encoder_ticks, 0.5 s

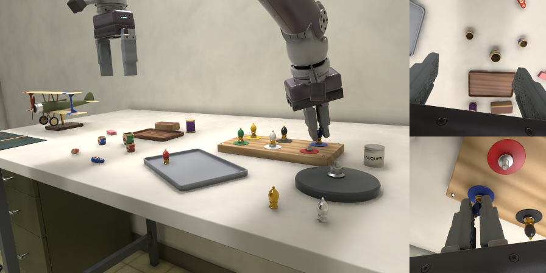R joints -5 78 10 27 0 42 -39, 720 -134 48, 38 3 -92, -65 72 -24, 12. L joints 6 22 24 85 0 49 -6, 484 234 189, 0 0 -100, 0 100 0, 94. Torso joints 690. Camera 103 -427 188, 68 70 -21, 71 -71 -4
1994,2935,2159,2359,2048,2531,1599,12,2117,2298,2325,3012,2048,2605,1979,94,690

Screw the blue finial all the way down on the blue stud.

1994,2947,2148,2355,2049,2531,2031,0,2117,2300,2324,3010,2048,2606,1979,94,690
